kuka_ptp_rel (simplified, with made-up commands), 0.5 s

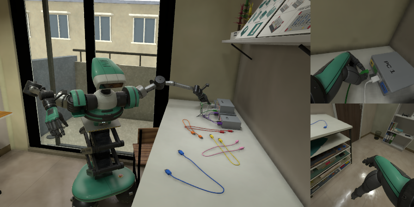R joints 84 130 -47 138 116 -48 45, 417 -336 72, 15 44 -88, 94 -34 -1, 96, tips 15 -12 123, 21 106 124, 4 106 125, -13 107 122, -28 104 102. L joints 44 116 -57 58 -102 50 -55, 262 942 38, 41 50 -76, 78 -63 1, 2, tips 17 -34 124, 16 -57 126, 7 -44 67, -10 -42 60, -21 -40 55. Torso joints 94. Base. Camera 1568 -481 568, -81 51 -29, 52 85 5

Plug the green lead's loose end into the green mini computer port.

R: PTP_REL {A1 -0.13, A2 -0.07, A3 0.21, A4 0.05, A5 -0.09, A6 -0.02, A7 0.22}
L: PTP_REL {A1 -0.22, A2 -0.32, A3 0.00, A4 -0.33, A5 0.03, A6 -0.19, A7 0.01}
L: GRIP(0.0)
